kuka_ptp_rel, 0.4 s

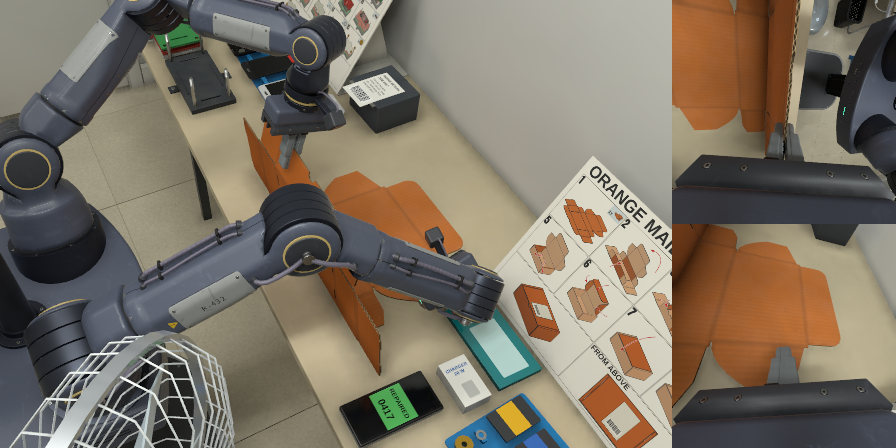R joints -1 63 -33 61 60 72 -142, 641 -181 18, 16 70 -70, 96 6 28, 0. L joints 2 54 59 71 -45 102 -34, 462 25 189, -24 -1 -97, -97 0 24, 3. Torso joints 449. Base. Camera 149 -735 977, 31 57 -76, 90 -44 3

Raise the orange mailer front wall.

R: PTP_REL {A1 0.35, A2 -0.87, A3 -0.22, A4 -0.34, A5 -0.57, A6 1.05, A7 0.41}
L: PTP_REL {A1 2.58, A2 -2.83, A3 1.23, A4 9.44, A5 3.58, A6 -3.69, A7 4.81}
L: GRIP(0.0)
